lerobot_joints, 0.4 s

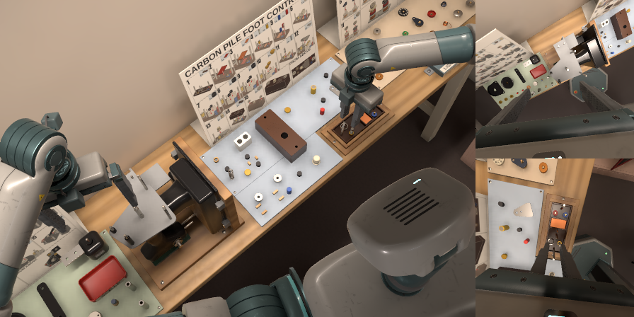R joints 85 41 -90 117 -94 89 -36, 531 -179 72, 0 0 -100, -93 -37 0, 28. L joints 160 74 -120 117 -56 116 -134, 361 451 400, 0 0 -100, 0 -100 0, 128. Torso joints 623. Base. Camera -54 238 1260, 44 -7 -90, -33 -94 -9
{"right_j1.pos": 85.5, "right_j2.pos": 41.2, "right_j3.pos": -90.2, "right_j4.pos": 116.6, "right_j5.pos": -94.5, "right_j6.pos": 88.7, "right_j7.pos": -36.4, "right_grip.pos": 22, "left_j1.pos": 160.4, "left_j2.pos": 74.4, "left_j3.pos": -120.0, "left_j4.pos": 117.4, "left_j5.pos": -55.6, "left_j6.pos": 115.5, "left_j7.pos": -133.8, "left_grip.pos": 100, "t1.pos": 622.7, "forward.pos": 0.0, "left.pos": 0.0, "turn_left.pos": 0.0}

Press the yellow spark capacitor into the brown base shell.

{"right_j1.pos": 88.7, "right_j2.pos": 34.2, "right_j3.pos": -91.0, "right_j4.pos": 99.9, "right_j5.pos": -91.2, "right_j6.pos": 88.6, "right_j7.pos": -76.8, "right_grip.pos": 22, "left_j1.pos": 160.6, "left_j2.pos": 73.8, "left_j3.pos": -119.8, "left_j4.pos": 116.6, "left_j5.pos": -55.2, "left_j6.pos": 116.0, "left_j7.pos": -133.9, "left_grip.pos": 100, "t1.pos": 615.8, "forward.pos": -0.1, "left.pos": 0.0, "turn_left.pos": 0.0}
